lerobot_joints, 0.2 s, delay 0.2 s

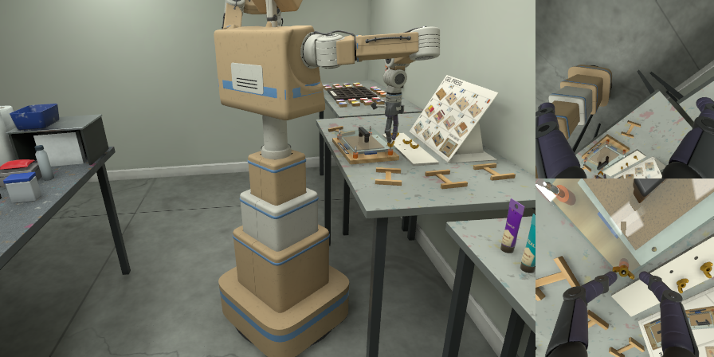R joints 96 52 -112 117 -72 -6 139, 327 -333 913, 1 0 -100, 97 26 1, 33, tips 0 -19 146, 0 30 152. L joints 142 43 -140 90 -81 35 -46, 391 429 1130, 0 0 -100, 98 18 0, 126, tips 0 101 127, 0 -103 129. Torso joints 559. Base. Camera -982 -1183 1412, 57 72 -40, 77 -64 -6
{"right_j1.pos": 96.1, "right_j2.pos": 52.1, "right_j3.pos": -112.2, "right_j4.pos": 117.2, "right_j5.pos": -72.4, "right_j6.pos": -5.8, "right_j7.pos": 138.6, "right_grip.pos": 26, "right_thumb_x.pos": 0.0, "right_thumb_y.pos": -19.5, "right_thumb_z.pos": 146.1, "right_index_x.pos": 0.0, "right_index_y.pos": 29.9, "right_index_z.pos": 152.0, "left_j1.pos": 142.1, "left_j2.pos": 43.2, "left_j3.pos": -140.4, "left_j4.pos": 89.6, "left_j5.pos": -80.5, "left_j6.pos": 34.9, "left_j7.pos": -46.4, "left_grip.pos": 100, "left_thumb_x.pos": 0.0, "left_thumb_y.pos": 101.1, "left_thumb_z.pos": 126.5, "left_index_x.pos": 0.0, "left_index_y.pos": -102.7, "left_index_z.pos": 128.7, "t1.pos": 559.0, "forward.pos": 0.0, "left.pos": 0.0, "turn_left.pos": 0.0}

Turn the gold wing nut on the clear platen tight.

{"right_j1.pos": 99.3, "right_j2.pos": 51.0, "right_j3.pos": -116.3, "right_j4.pos": 117.2, "right_j5.pos": -70.2, "right_j6.pos": -3.9, "right_j7.pos": 89.9, "right_grip.pos": 18, "right_thumb_x.pos": 0.0, "right_thumb_y.pos": -19.5, "right_thumb_z.pos": 146.2, "right_index_x.pos": 0.0, "right_index_y.pos": 19.1, "right_index_z.pos": 147.2, "left_j1.pos": 142.2, "left_j2.pos": 43.5, "left_j3.pos": -140.3, "left_j4.pos": 90.1, "left_j5.pos": -80.5, "left_j6.pos": 34.6, "left_j7.pos": -46.1, "left_grip.pos": 100, "left_thumb_x.pos": 0.0, "left_thumb_y.pos": 101.7, "left_thumb_z.pos": 125.9, "left_index_x.pos": 0.0, "left_index_y.pos": -102.6, "left_index_z.pos": 128.8, "t1.pos": 560.0, "forward.pos": 0.1, "left.pos": 0.1, "turn_left.pos": 0.0}
